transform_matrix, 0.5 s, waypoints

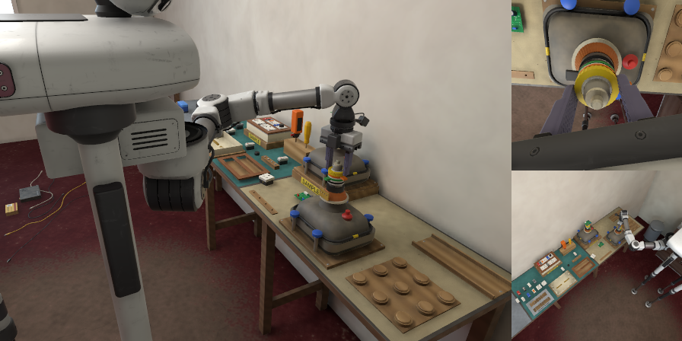R 753 132 1020, 2 0 -100, 31 -95 1, 49. Base. Camera 92 -627 1470, 41 80 -43, 89 -45 2
matrix: 0.951 0.310 0.019 0.753 0.310 -0.951 -0.001 0.132 0.018 0.007 -1.000 1.020; gripper: 0.049
base: 0.000 0.000 0.000

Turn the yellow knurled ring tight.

matrix: 0.958 0.286 0.008 0.752 0.287 -0.958 -0.006 0.132 0.006 0.008 -1.000 1.020; gripper: 0.059
